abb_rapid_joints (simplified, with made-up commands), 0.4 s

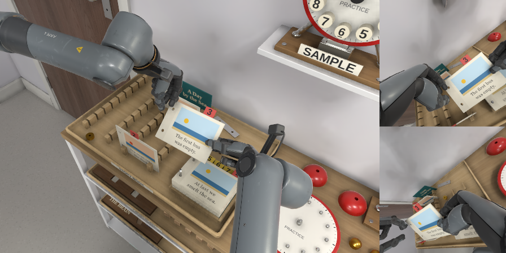R joints 29 46 -24 97 91 -61 77, 610 -105 184, -19 96 -19, 72 1 -70, 0, tips 17 40 122, 24 53 125, 6 52 124, -13 42 57. L joints 74 47 -69 106 58 -86 82, 599 39 229, -16 -2 -99, -98 -12 16, 12, tips 17 -33 123, 25 -61 125, 6 -61 124, -13 -41 66. Torso joints 639. Base. Camera 252 -340 727, 50 43 -75, 67 -74 2
T_ROB_R: MoveAbsJ [28.7,46.1,-23.7,97.2,91.1,-60.8,77.3], v10, fine, tool0;
T_ROB_R: g_MoveTo 0.0;
T_ROB_R: Set_thumb [16.6,39.5,122.5];
T_ROB_R: Set_index [24.0,53.4,124.5];
T_ROB_R: Set_middle [5.6,51.7,123.9];
T_ROB_R: Set_ring [-13.5,42.3,56.8];
T_ROB_L: MoveAbsJ [74.0,46.8,-68.5,106.5,57.7,-85.6,81.5], v10, fine, tool0;
T_ROB_L: g_MoveTo 12.1;
T_ROB_L: Set_thumb [16.8,-32.6,123.1];
T_ROB_L: Set_index [24.8,-61.3,124.5];
T_ROB_L: Set_middle [5.6,-61.2,124.3];
T_ROB_L: Set_ring [-13.2,-40.7,65.5];
Set_torso [639.1];
Set_base [0.0,0.0,0.0];

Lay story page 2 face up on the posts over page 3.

T_ROB_R: MoveAbsJ [33.9,49.8,-26.3,91.6,96.6,-72.1,85.9], v100, fine, tool0;
T_ROB_R: Set_thumb [20.9,68.3,107.6];
T_ROB_R: Set_index [23.1,35.5,116.3];
T_ROB_R: Set_middle [5.6,37.2,115.1];
T_ROB_R: Set_ring [-13.3,41.6,57.5];
T_ROB_L: MoveAbsJ [63.2,60.2,-76.6,127.9,32.2,-81.2,94.5], v300, fine, tool0;
T_ROB_L: g_MoveTo 12.2;
T_ROB_L: Set_thumb [16.9,-32.4,123.2];
T_ROB_L: Set_index [24.4,-61.6,124.5];
T_ROB_L: Set_middle [5.6,-60.7,124.3];
T_ROB_L: Set_ring [-13.1,-40.4,67.0];
Set_torso [637.7];
